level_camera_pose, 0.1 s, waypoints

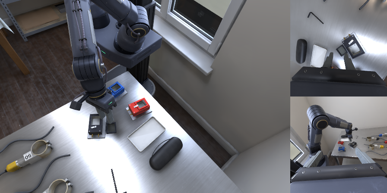R -415 340 665, 79 32 -52, -58 13 -81, 110. L -108 615 296, 16 95 -25, -79 28 55, 35. Camera 712, 5 84 54, 100 -6 0
R396585416579532448442513419110 L473654324516595475421528555035

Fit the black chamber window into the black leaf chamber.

L475656324521596483436526572042
